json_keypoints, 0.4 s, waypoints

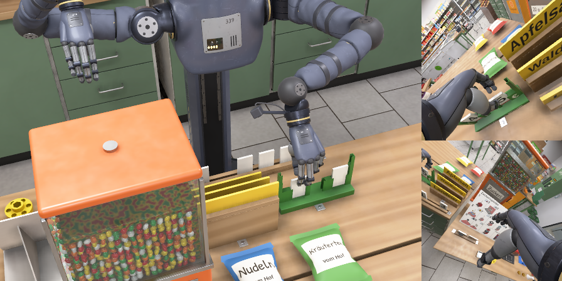R 356 -407 1268, 0 0 -100, 100 0 0, 96, tips 15 -12 123, 21 106 124, 4 106 125, -13 107 122, -28 104 102. L 638 54 1000, 4 1 -100, -100 0 -4, 22, tips 15 -28 125, 24 -65 126, 7 -66 125, -10 -41 65, -22 -39 60. Base. Camera 1567 -397 2041, -73 17 -67, 27 96 -4
{"right": {"points": [355.7, -406.7, 1387.7, 297.7, -406.7, 1267.8, 413.7, -406.7, 1267.7], "thumb": [14.9, -12.0, 123.1], "index": [21.1, 105.7, 124.2], "middle": [3.9, 106.3, 125.3], "ring": [-12.5, 106.7, 121.6], "little": [-28.2, 104.4, 102.2]}, "left": {"points": [632.9, 52.7, 1119.7, 616.6, 54.3, 999.0, 659.0, 54.4, 1000.7], "thumb": [15.0, -27.9, 124.5], "index": [23.7, -65.1, 125.6], "middle": [6.6, -65.6, 125.1], "ring": [-9.5, -40.6, 65.2], "little": [-21.6, -38.9, 59.5]}, "base": [0.0, 0.0, 0.000]}

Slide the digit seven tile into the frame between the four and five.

{"right": {"points": [355.6, -406.8, 1387.7, 297.6, -406.7, 1267.7, 413.6, -406.8, 1267.7]}, "left": {"points": [594.1, 42.1, 1138.8, 577.3, 42.7, 1018.1, 619.3, 43.1, 1019.7], "thumb": [15.0, -28.0, 124.5], "index": [23.7, -65.2, 125.6], "middle": [6.6, -66.1, 125.1], "ring": [-9.6, -40.6, 65.6], "little": [-21.5, -38.7, 59.7]}, "base": [0.1, 0.0, 0.000]}
